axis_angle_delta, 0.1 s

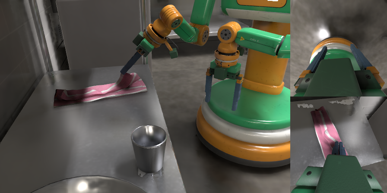R 369 -322 365, 32 -59 -74, -88 -47 0, 2. L 224 -40 266, 0 0 -100, 0 -100 0, 80. Camera 901 220 682, -66 -57 -49, -63 77 -4

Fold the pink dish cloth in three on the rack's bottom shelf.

right position: 0.5 2.3 -1.0; rotation: -0.86 -0.51 0.01 4.5; gripper: 0.3
left position: 0.0 0.0 0.0; rotation: -0.88 -0.47 0.11 0.1
